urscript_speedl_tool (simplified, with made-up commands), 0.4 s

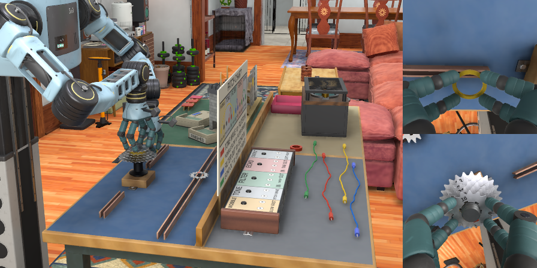R -196 537 1678, 0 100 0, -62 0 -79, 40, tips 19 -27 131, 19 30 132, -19 30 131, -19 -27 131. L -172 620 1829, 0 100 1, -22 1 -97, 24, tips 19 20 109, 19 -20 109, -19 -21 109, -19 20 109. Base. Camera 1482, 0 29 96, 100 1 0

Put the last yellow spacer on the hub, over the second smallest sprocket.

right: speedl(in_tool([-0.001, 0.000, 0.004, 0.00, 0.00, 0.00]), a=5)
right: rq_move(197)
right: set_thumb([-0.002, -0.015, 0.005])
right: set_index([0.000, 0.019, 0.007])
right: set_middle([0.000, 0.016, 0.006])
right: set_ring([0.000, -0.019, 0.007])
left: speedl(in_tool([0.000, 0.000, 0.000, 0.00, 0.00, 0.00]), a=5)
left: rq_move(235)
left: set_thumb([0.000, 0.000, 0.000])
left: set_index([0.000, 0.000, 0.000])
left: set_middle([0.000, 0.000, 0.000])
left: set_ring([0.000, 0.000, 0.000])
set_base([0.000, 0.000, 0.000])
